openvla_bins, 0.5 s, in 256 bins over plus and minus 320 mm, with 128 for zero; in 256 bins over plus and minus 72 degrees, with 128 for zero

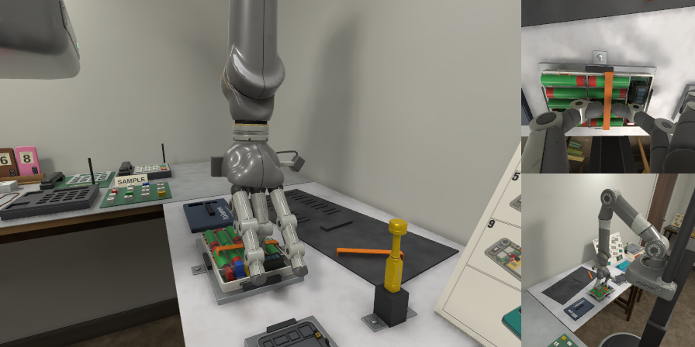R -21 121 479, -3 99 17, 37 16 -92, 12, tips 0 -19 158, 30 125 157, 0 16 160, -30 124 157. Camera 270, -3 -97 -24

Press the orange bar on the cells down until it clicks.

128 129 128 128 128 128 4 128 129 128 128 127 129 128 126 128 128 127 129
